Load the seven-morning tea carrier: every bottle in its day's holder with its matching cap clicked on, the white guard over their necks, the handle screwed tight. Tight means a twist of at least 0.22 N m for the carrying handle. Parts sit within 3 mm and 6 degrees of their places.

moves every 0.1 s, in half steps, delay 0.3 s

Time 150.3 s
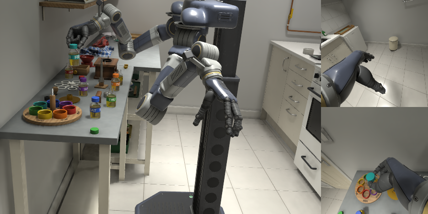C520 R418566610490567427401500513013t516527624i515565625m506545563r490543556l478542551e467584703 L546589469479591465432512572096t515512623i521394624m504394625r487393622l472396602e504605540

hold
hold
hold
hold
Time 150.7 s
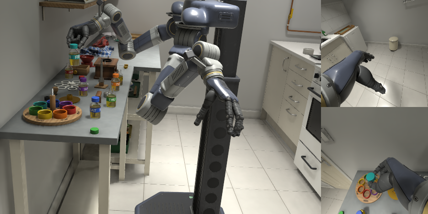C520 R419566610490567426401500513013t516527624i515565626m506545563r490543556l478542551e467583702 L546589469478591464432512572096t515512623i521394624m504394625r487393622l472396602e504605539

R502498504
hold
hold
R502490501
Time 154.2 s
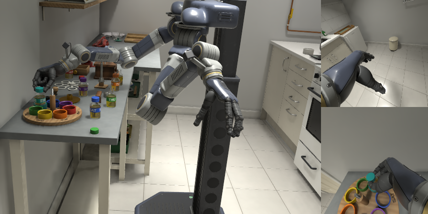C520 R387610592489567427401500515013t515527624i515565626m506545563r490543556l478542551e468591686 L546589468478591465432512572096t515512623i521394624m504394625r487393622l472396602e504605539

R501500503t502519494i503480493
R501502503t501509498i501491498
R503502502t500499500i500501500
Rt500498500i500502500
Rt500497500i500503500
Rt500496500i500503500
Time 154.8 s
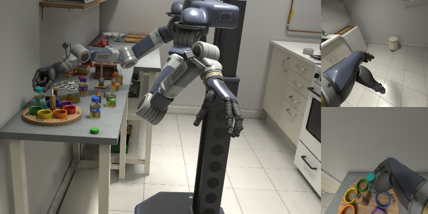C520 R387610592489567427401500515013t515527624i515565626m506545563r490543556l478542551e468591686 L546589468478591465432512572096t515512623i521394624m504394625r487393622l472396602e504605539

Rt500492500i500509500m500499504r500499502l500499501
Rt500494500m500500506r500500504l501498505
Ri500505499m500500506r500499504l500498504
Rm500500506r500497505l501498504
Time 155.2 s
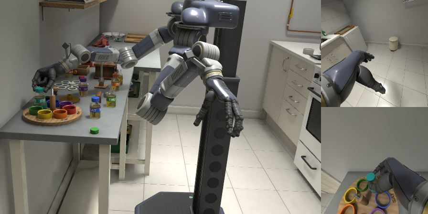C520 R387610592489567427401500515018t515523624i515569626m506545563r490543556l478542551e469592686 L546589468478591465432512572096t515512623i521394624m504394625r487393622l472396602e504605539

R501490505m500499505r500497504l501499504
R503476511m500499504r500498504l501499504
R518466513500494500500l500500503
R544462511503482499500m500500501r500500502
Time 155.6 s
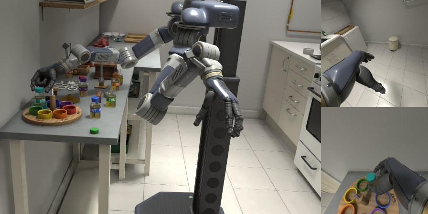C520 R387610592489567427401500515027t514518624i515575625m506544570r490542561l478540555e469592686 L546589468478591465432512572096t515512623i521394624m504394625r487393622l472396602e504605539

R571472504503474499500t501498500i500502500
R593488495503468499500r500501501e515510538
R605502489503462499500e517512535
R608506488504462500500e518514529
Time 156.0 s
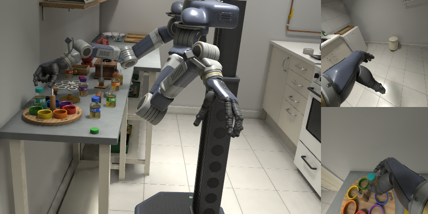C520 R392604594493568427400500509027t514517624i515576625m506543574r490540565l478539559e469591690 L546589468478591465432512572096t515512623i521394624m504394625r487393622l472396602e504605539

R606506487504462500500e517514523
R607506485503462499500e514512520
R605506486503464499500e514510515
R595506487504466500500e510508510
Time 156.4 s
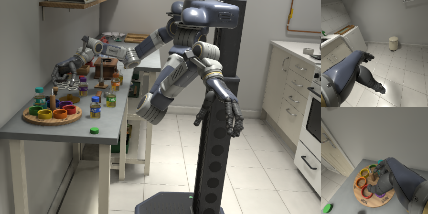C520 R414603592511570429401499483030t515516624i515577625m506543574r490540566l478539559e472594697 L546589468478591465432512572096t515512623i521394624m504394625r487393622l472396602e504605539

R574508491502474501500e509506505
R550510494500484500500
R528508495
hold
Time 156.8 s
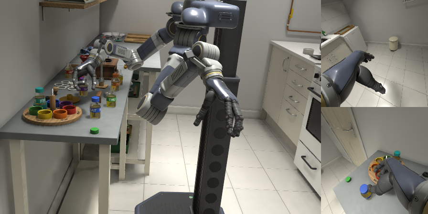C520 R436605589529572437409500458030t515516624i515577625m506543574r490540566l478539559e476597701 L546589468478591465432512572096t515512623i521394624m504394625r487393622l472396602e504605539

hold
R501500503
hold
hold
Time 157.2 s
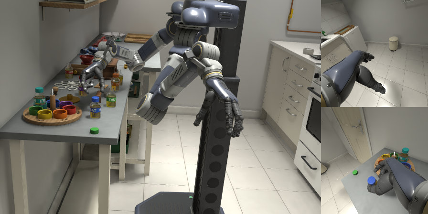C520 R443607588533572439412500452030t515516624i515577625m506543574r490540566l478539559e477598701 L546589468478591465432512572096t515512623i521394624m504394625r487393622l472396602e504605539

hold
R502500501
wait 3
R504512500
R506526497t500505500i500497500
R508530493i500496500
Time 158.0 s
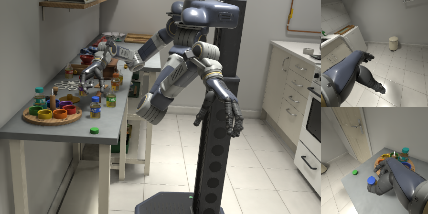C520 R443607588533572439412500452030t515516624i515577625m506543574r490540566l478539559e477598701 L546589468478591465432512572096t515512623i521394624m504394625r487393622l472396602e504605539

R509528492502498501500t500505500
R505516496t500504500i500496500
R503504499t500504500
Ri500497500
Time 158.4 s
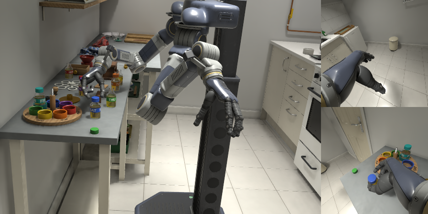C520 R444612587534572439412500452024t515519624i515574625m506543574r490540566l478539559e479600700 L546589468478591465432512572096t515512623i521394624m504394625r487393622l472396602e504605539

Rt500503500i500497500
Rt500503500i500497500
Rt500504500i500497500
Ri500497500
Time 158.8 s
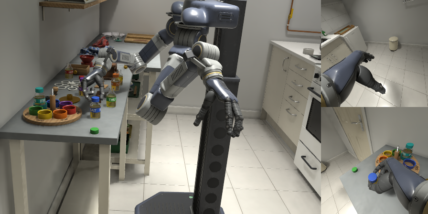C520 R445614586534572440413500451018t516524624i515571625m506543574r490540566l478539559e480601700 L546589468478591465432512572096t515512623i521394624m504394625r487393622l472396602e504605539

Rt500499500i500501500
Rt500507499i501493499
Rt501515496i502486496m500500497r500500497l501501497
R501496503t501521494i502480494
R501484503i502481494m500500497r500500497
R501468503500502500500t502520494i503480494m500500497r500500497l501500498
R494444506500506500500m500500497l500500498e477476501
R481428510500510500500m500500497r500500497l500500498e468466500
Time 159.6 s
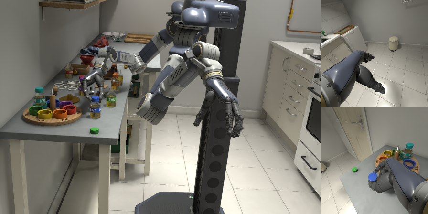C520 R445614586534573440413500451013t515528624i515568625m507543571r490540563l479540557e479601700 L546589468478591465432512572096t515512623i521394624m504394625r487393622l472396602e504605539

R451438518500514500500m500500497r500501497l500500498e469466501
R422460527500514500500e476470502
R408482533500516500500m500500497r500501497l500501498e482476504
R405496533499516502500e486480501
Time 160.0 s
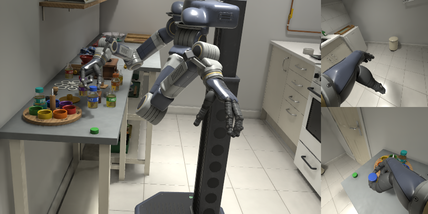C520 R441601587530572438410500456013t515527624i516567625m507543568r490540560l479540554e475596700 L546589468478591465432512572096t515512623i521394624m504394625r487393622l472396602e504605539

R405504533499516502500e488484498
R406506532500516500500i502481494m500501498r500501499l500501498e485482494
R411506530500516500500e484482491
R420504528499514502500e487482490
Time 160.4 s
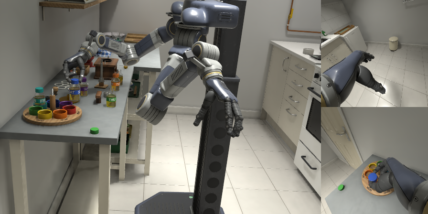C520 R420598594523573435406500467013t515527624i516567625m507543565r490541557l478541552e471591700 L546589468478591465432512572096t515512623i521394624m504394625r487393622l472396602e504605539

R444508521499510502500
R470510513
R489508507
R500500504500502500500
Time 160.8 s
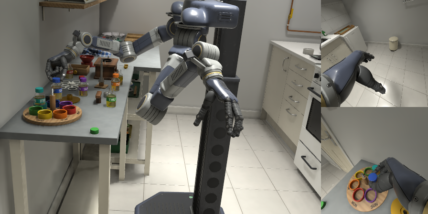C520 R401600599516572433403500477013t515527624i515567625m507544563r490542556l478542551e467587698 L546589468478591465432512572096t515512623i521394624m504394625r487393622l472396602e504605539

R503498502
hold
R503502502
R502512501
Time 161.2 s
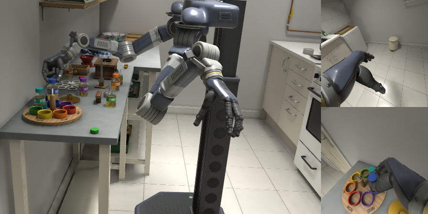C520 R398602600515572433402500479013t515527624i515567625m507544563r490542556l478542551e467586697 L546589468478591465432512572096t515512623i521394624m504394625r487393622l472396602e504605539

R503524499
R504530500
R503530502
R501518503
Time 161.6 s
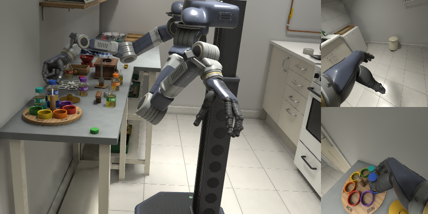C520 R398604600515572433402501479013t515527624i515567625m507544563r490542556l478542551e467587697 L546589468478591465432512572096t515512623i521394624m504394625r487393622l472396602e504605539

hold
R503498502
hold
hold
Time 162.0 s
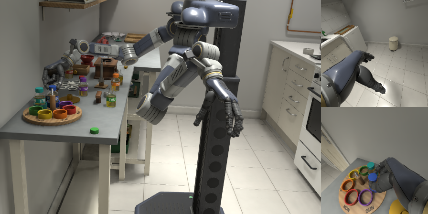C520 R398609600515572433402501479013t515527624i515567625m507544563r490542556l478542551e469590696 L546589468478591465432512572096t515512623i521394624m504394625r487393622l472396602e504605539

Rt503521493m500501500r499501499
Rt501511497i501490498r500501500
R502502501t500499500i500499500m500499500r500499500
Rt500498500i500501500m500499500r500499500
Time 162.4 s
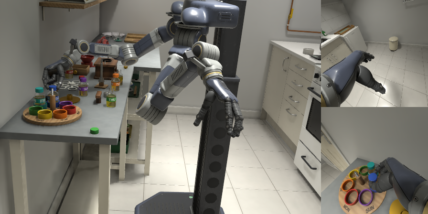C520 R398609600515572433402500479013t515527624i515567625m507544563r490542556l478542551e469590696 L546589468478591465432512572096t515512623i521394624m504394625r487393622l472396602e504605539

Rt499497500i500502500
Rt500497500i500504500
Rt500493500i500507500m500500503r500500502l500499501
Ri500505500m500500506r500499503l500499503
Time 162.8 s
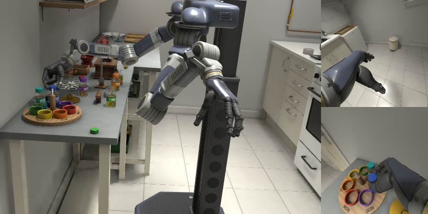C520 R398609600515572432402500479016t515525624i515569625m507544563r490542556l478542550e469590696 L546589468478591465432512572096t515512623i521394624m504394625r487393622l472396602e504605539

Rm500498507r500499508l501498506
Rm500499507l500499504
R501490505m500500505l501499502
R501478510i500501500m500501504r500500502l500500502
